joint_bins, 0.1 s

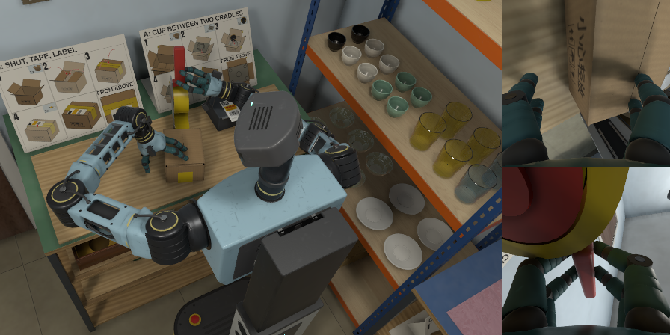R joints 46 26 -48 65 -12 43 -2, 650 -44 245, 43 84 32, -88 31 37, 15, tips 18 -18 131, 19 13 130, -19 16 130, -19 -15 131. L joints 71 41 -78 95 -85 77 -58, 469 89 90, -12 -38 -92, -28 -87 40, 112, tips 19 66 131, 19 -66 131, -19 -66 131, -19 66 131. Torso joints 680. Base. Camera -367 389 1278, 47 -37 -80, -47 -87 12

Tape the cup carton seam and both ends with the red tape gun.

129 131 128 134 128 124 130 0 128 128 128 128 128 128 128 128 128 128 128 128 128 128 128 128 128 128 128 231 128 128 128 128 128 128 128 128 128 128 128 128 128 128 128 128
